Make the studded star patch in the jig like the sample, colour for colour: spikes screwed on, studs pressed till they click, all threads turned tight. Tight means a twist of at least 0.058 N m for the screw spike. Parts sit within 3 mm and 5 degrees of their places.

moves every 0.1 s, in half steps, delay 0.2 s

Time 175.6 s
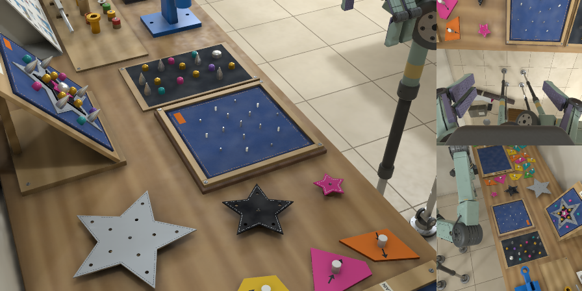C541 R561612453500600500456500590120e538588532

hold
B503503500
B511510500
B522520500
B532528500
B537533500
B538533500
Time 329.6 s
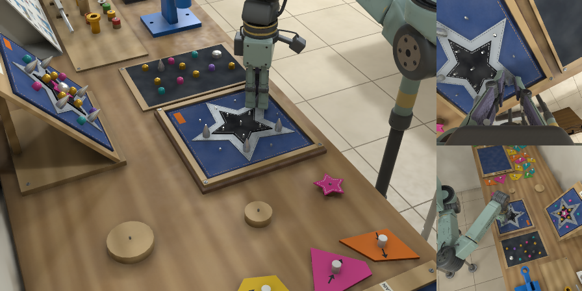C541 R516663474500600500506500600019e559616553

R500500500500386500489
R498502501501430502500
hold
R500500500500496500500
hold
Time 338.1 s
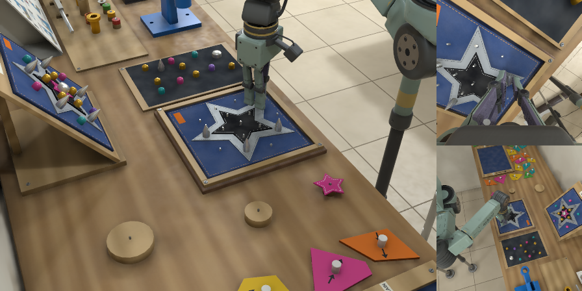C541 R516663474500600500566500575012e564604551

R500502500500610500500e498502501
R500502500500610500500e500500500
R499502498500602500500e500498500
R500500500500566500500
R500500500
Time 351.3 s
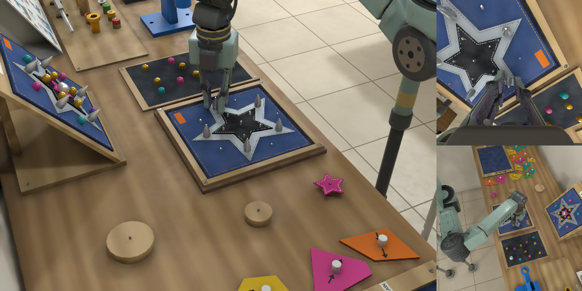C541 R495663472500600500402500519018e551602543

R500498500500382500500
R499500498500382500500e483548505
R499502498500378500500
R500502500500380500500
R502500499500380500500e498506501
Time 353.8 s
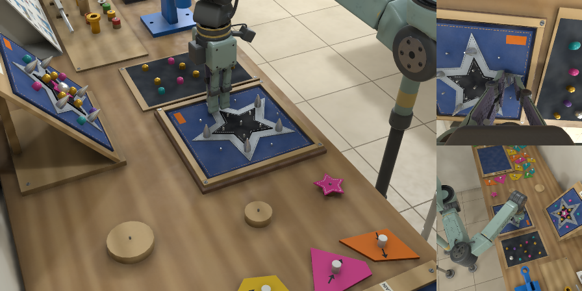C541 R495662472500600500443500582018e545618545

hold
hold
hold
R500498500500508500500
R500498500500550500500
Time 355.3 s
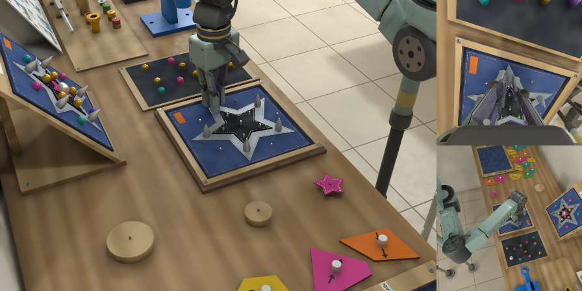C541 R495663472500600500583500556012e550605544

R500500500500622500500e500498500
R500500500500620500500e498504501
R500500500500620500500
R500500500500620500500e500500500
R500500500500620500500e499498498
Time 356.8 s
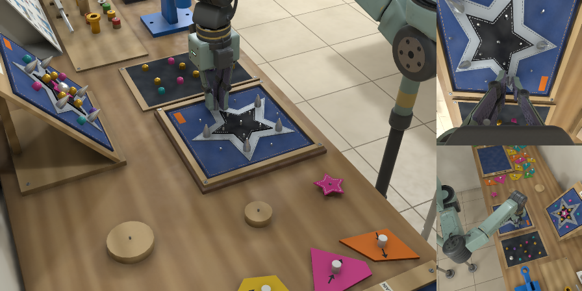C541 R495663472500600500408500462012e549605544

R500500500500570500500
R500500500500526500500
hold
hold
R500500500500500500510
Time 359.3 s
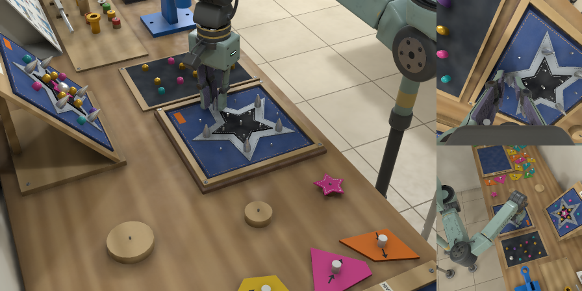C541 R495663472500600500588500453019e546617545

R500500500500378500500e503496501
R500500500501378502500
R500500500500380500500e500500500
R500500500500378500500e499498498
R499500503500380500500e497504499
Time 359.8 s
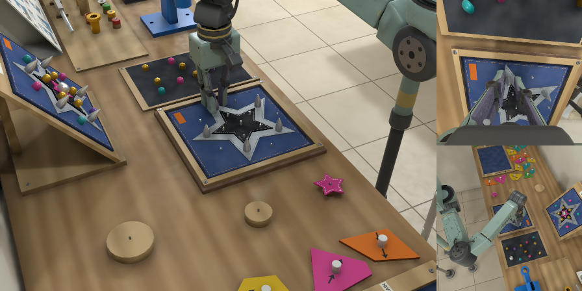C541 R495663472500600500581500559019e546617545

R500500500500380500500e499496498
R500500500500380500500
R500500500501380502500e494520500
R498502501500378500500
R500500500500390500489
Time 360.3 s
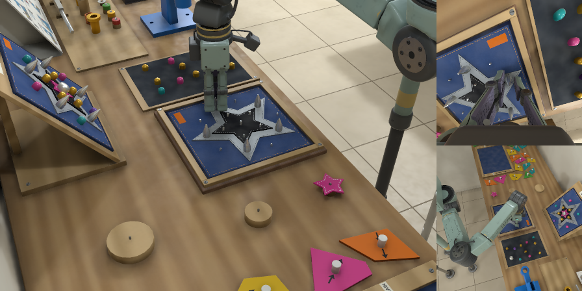C541 R495663472500600500495500600019e546617545

R499500498500428500500
hold
hold
hold
R500500500500500500500
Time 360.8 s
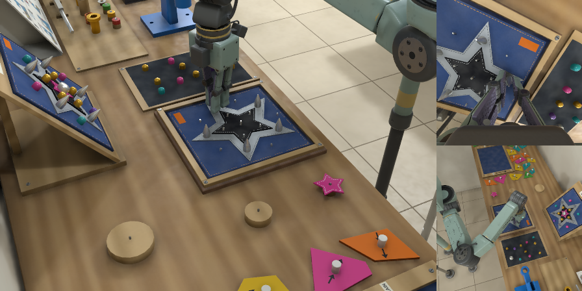C541 R495663472500600500427500568012e544623545

R500500500500508500492
R501500502500548500500
R501500502500594500500
R500500500500618500500
R500500500500620500500
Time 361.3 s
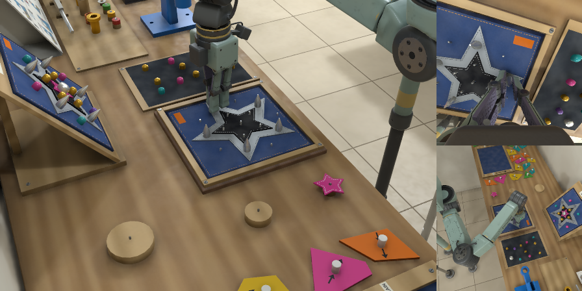C541 R495663472500600500437500578012e544622545

R500500500500622500500
R500500500500620500500e513456496
R500500500500618500500
R500502500500618500500
R500502500500622500500
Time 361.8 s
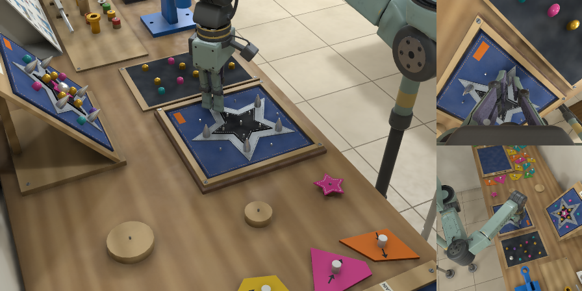C541 R495663472500600500550500586012e547612545

R500500500500624500500e505482496
R500502500500622500500e504490499
R500502500500620500500e498504501
R499502498500620500500e500498500
R499502498500622500500e500500500
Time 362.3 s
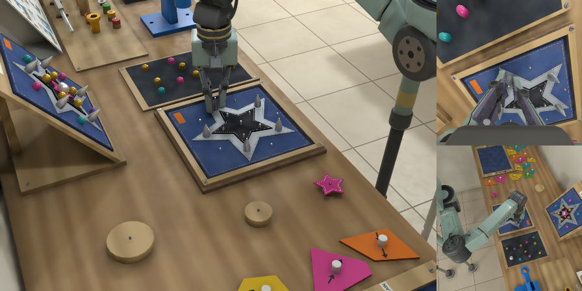C541 R495663472500600500600500504012e550605544

R500502500500620500500e502498499
R500502500500622500500e501504502
R500502500500620500500e500500500
R500502500500618500500e498504501
R500502500500618500500e498504501
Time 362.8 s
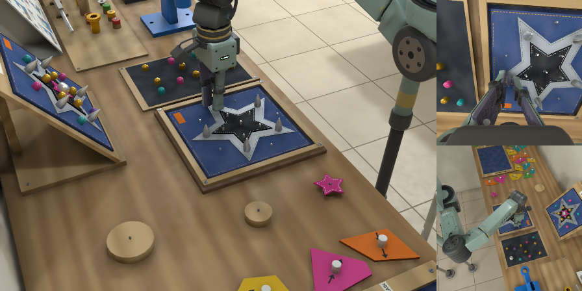C541 R495663472500600500536500407012e550605543

R500502500500622500500e498504501
R500502500500620500500e500500500
R500502500500622500500e501504502
R500502500500622500500e501502502
R500502500500622500500
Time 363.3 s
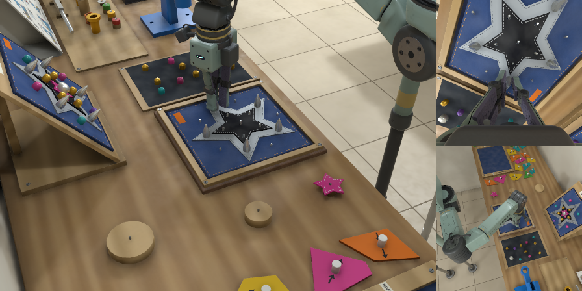C541 R495663472500600500434500425012e549605543

R500502500500620500500e505494503
R501502502500612500500e503498501
R500502500500572500500
R500502500500528500500
hold
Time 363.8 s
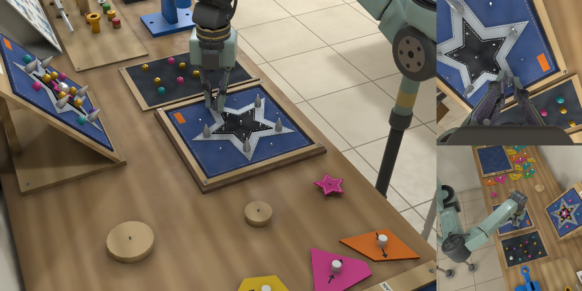C541 R495663472500600500402500521012e550603543

R500502500500500500500
hold
R500502500500498500510
R500502500500498500507
hold
hold
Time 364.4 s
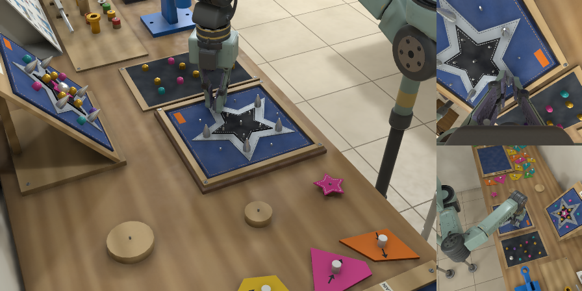C541 R495663472500600500403500526013e550602543

R500498500500492500500
R500498500500450500500
R500498500500406500500
R499500498500386500500e486546509
R499500498500380500500
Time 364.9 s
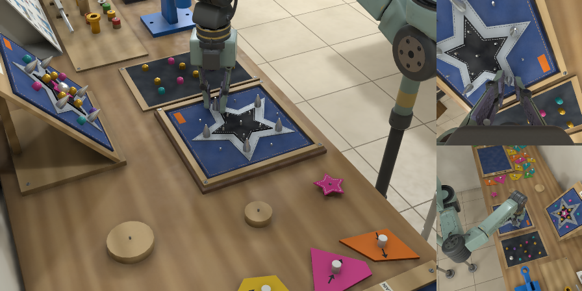C541 R495663472500600500401500511019e550604543

R499500498500380500500
R500500500500380500500
R502500499500378500500
R500502500500380500500e499508503
R500500500500378500500
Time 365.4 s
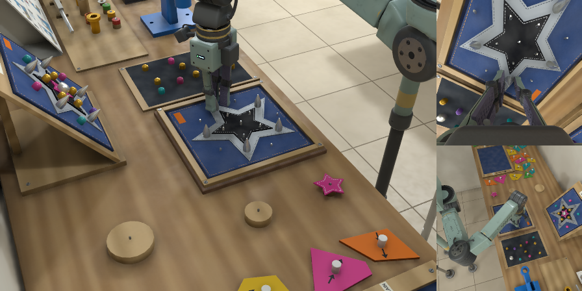C541 R495663472500600500454500411019e546615545

R500500500500380500500e500498500
R500500500500378500500e503496501
R503500501501382502500e503500501
R503500501500378500500e504492501
R500500500500378500500
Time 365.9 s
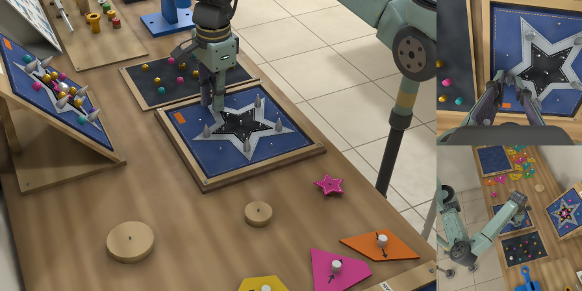C541 R495663472500600500559500419019e546616545

R498500501500380500500e500500500
R500500500500380500500e500500500
R501500502500380500500e498508501
R500500500500380500500e503496501
R500500500500378500500
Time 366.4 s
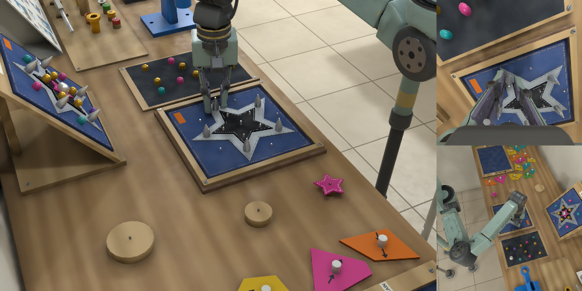C541 R495663472500600500598500517019e546616545

R500498500500382500500e500500500
R500502500500380500500e502494499
R498500501500380500500
R500500500500378500500e503496501
R498500501500378500500
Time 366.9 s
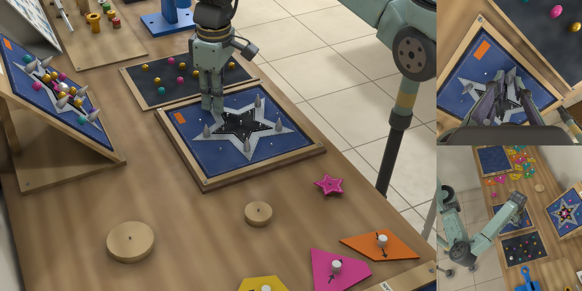C541 R495663472500600500528500596019e546616545

R500500500501378502500e493516498
R499500498500386500489
R500500500500428500500
R500500500500476500500
hold
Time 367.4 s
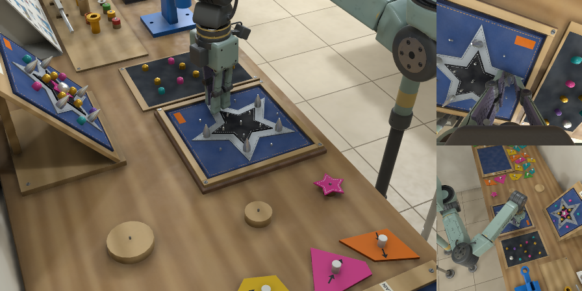C541 R495663472500600500435500576019e545620545

hold
hold
hold
hold
hold
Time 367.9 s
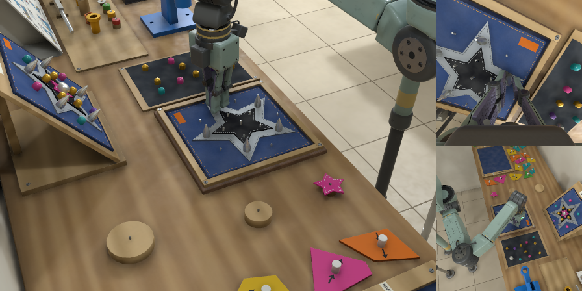C541 R495663472500600500427500568013e544621545

R500500500500498500495
R500500500500506500500
R500500500500550500500
R500502500500594500500
R500502500500616500500
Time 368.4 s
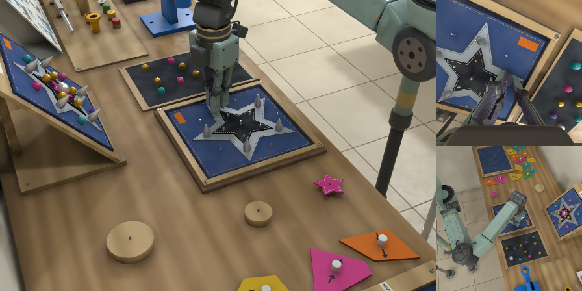C541 R495663472500600500428500570012e544621545

R500502500500620500500
R500502500500622500500e516456499
R500502500500618500500
R500502500500620500500
R500502500500622500500
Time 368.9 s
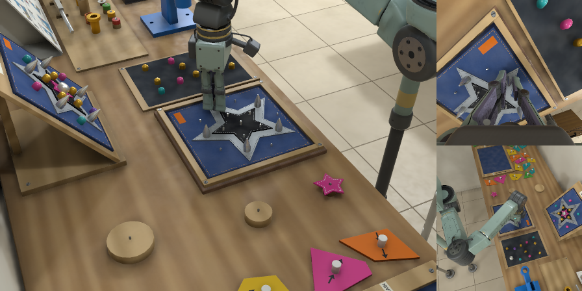C541 R495663472500600500530500595012e547612545

R500502500500622500500e503488497
R500502500500622500500
R500502500500622500500e500500500
R500502500500620500500e500500500
R499502498500620500500e499506503
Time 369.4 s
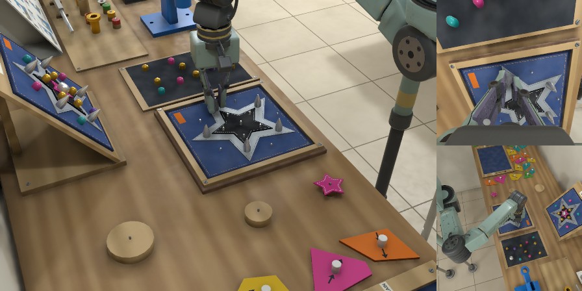C541 R495663472500600500599500514012e550604544

R499502498500620500500e500498500
R499502498500620500500e499506503
R500502500500620500500e500500500
R498502501500620500500e498506501
R498502501500622500500e500500500
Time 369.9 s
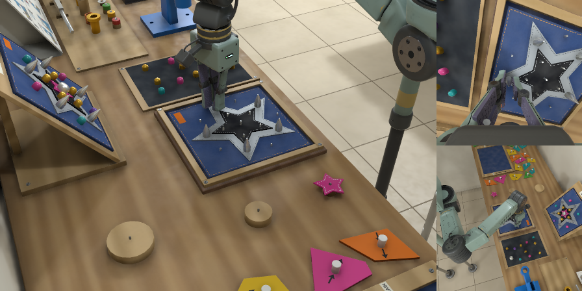C541 R495663472500600500557500418012e550605543

R498502501500622500500e498506501
R498502501500620500500e500500500
R500502500500618500500e499506503
R500502500500620500500e500500500
R500502500500622500500e502496499
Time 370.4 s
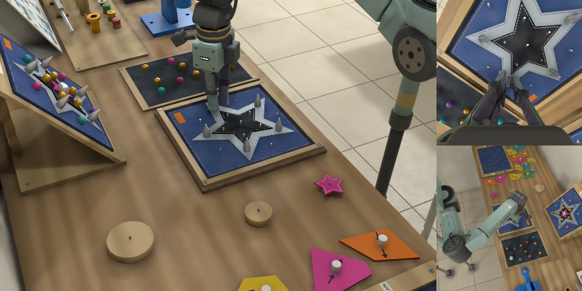C541 R495663472500600500452500413012e549605543

R500502500500620500500e500500500
R500502500500622500500
R500502500500614500500
R500502500500570500500
R500502500500528500500
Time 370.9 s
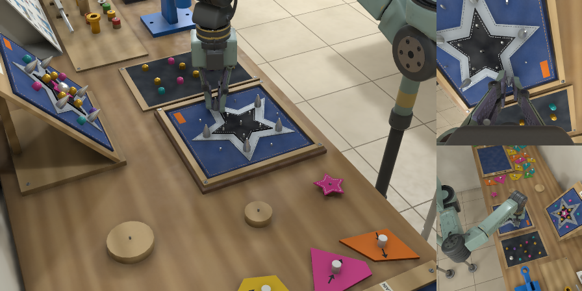C541 R495663472500600500400500505012e550603543

hold
hold
R500502500500498500510
R500502500500498500507
hold
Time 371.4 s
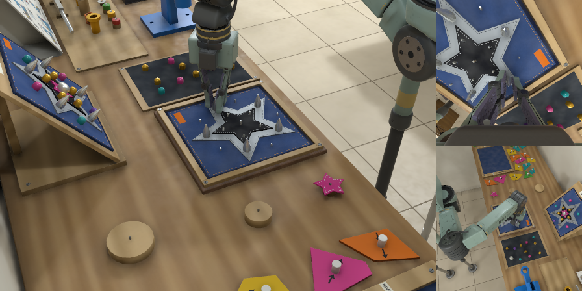C541 R495663472500600500404500527012e551599542

hold
R500498500500492500500
R500498500500450500500e492526507
R499498498500406500500
R499500498500384500500
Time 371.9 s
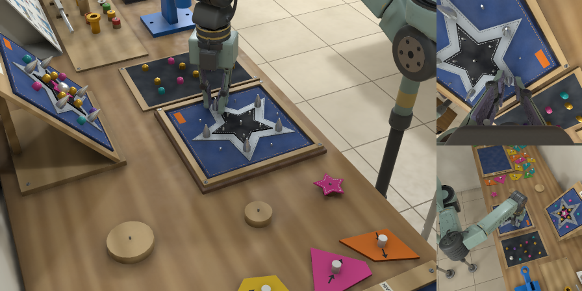C541 R495663472500600500402500520019e551600542

R500500500500380500500
R500502500500380500500
R500500500500378500500
R500500500500382500500
R502500499500380500500
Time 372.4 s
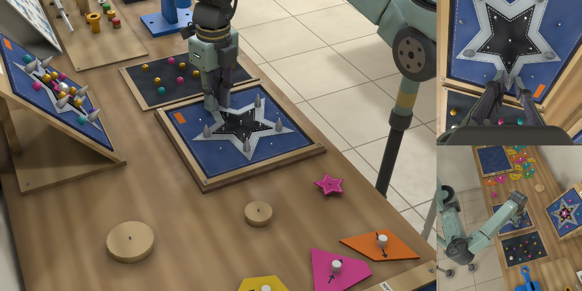C541 R495663472500600500436500424019e548610544

R502502499500380500500e496512501
R500500500501378502500
R500500500501380502500e500502500
R500500500500382500500e502494499
R500500500500380500500e500500500
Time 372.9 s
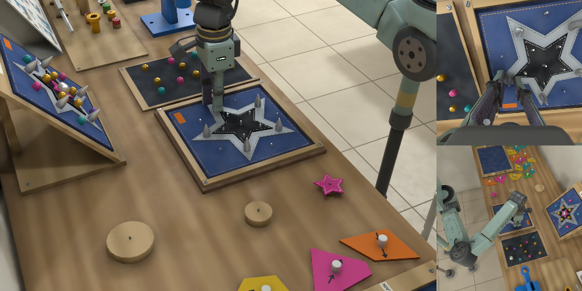C541 R495663472500600500541500409019e546617545

R500500500500380500500e505492503
R500500500500380500500
R501500502500380500500e503498501
R500502500500378500500e502494499
R501500502500380500500
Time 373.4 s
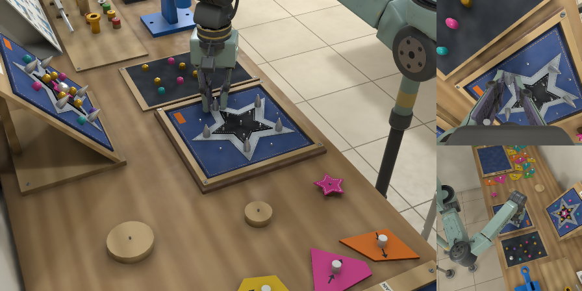C541 R495663472500600500600500496019e546616545

R500500500500380500500e500500500
R498500501500380500500
R500498500501380502500e499498498
R500500500500378500500e502494499
R500500500502378499500
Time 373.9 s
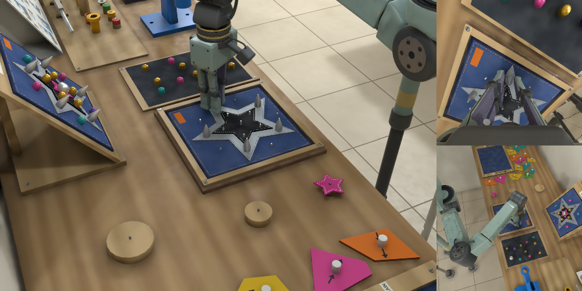C541 R495663472500600500548500588019e546617545

R498500501500378500500
R498500501500378500500
R500500500500390500489
R501500497500432500500
R500502500500474500500
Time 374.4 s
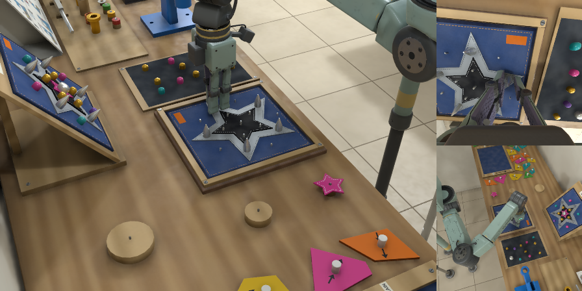C541 R495663472500600500443500582019e544621545

hold
hold
hold
R500500500500506500492
R500502500500544500500e507480502
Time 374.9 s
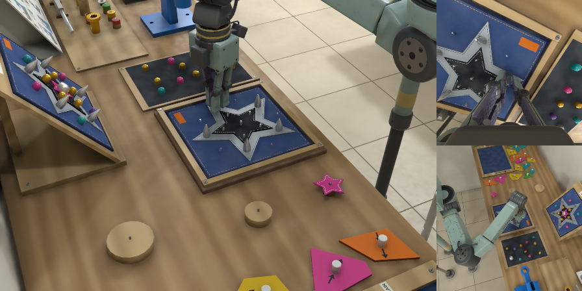C541 R495663472500600500427500568012e543624545

R500502500500586500500e513460502
R500502500500606500500e523430499
R500502500500612500500
R500502500500612500500
R500502500500612500500e508476498
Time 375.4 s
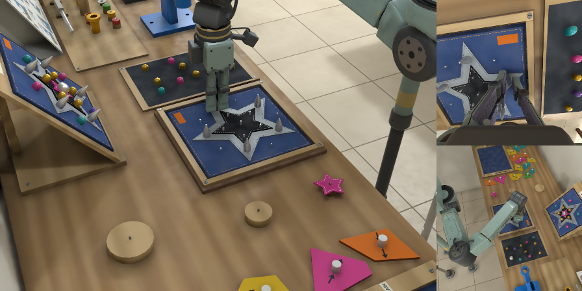C541 R495663472500600500471500596012e546615545

R500502500500610500500
R500502500500608500500
R500502500500612500500e508472493
R500502500500612500500e503488497
R499502498500610500500e496510501
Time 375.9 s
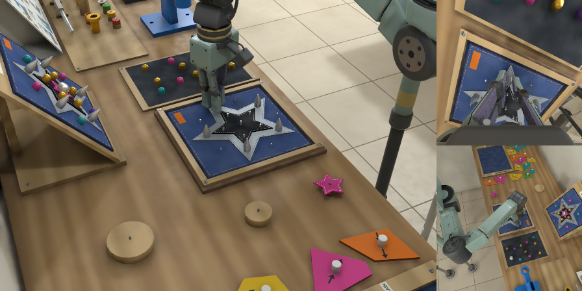C541 R495663472500600500574500567012e549606544

R499502498500612500500
R499502498500612500500e498504501
R500502500500604500500e499506503
R500502500498566501500
R498502501500524500500
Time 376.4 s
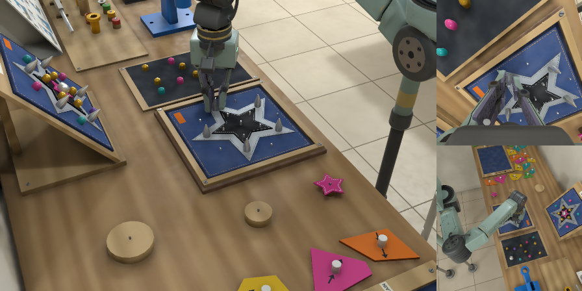C541 R495663472500600500596500473012e550605543

hold
R498500501500502500500
hold
hold
R500500500500544500500e498504501
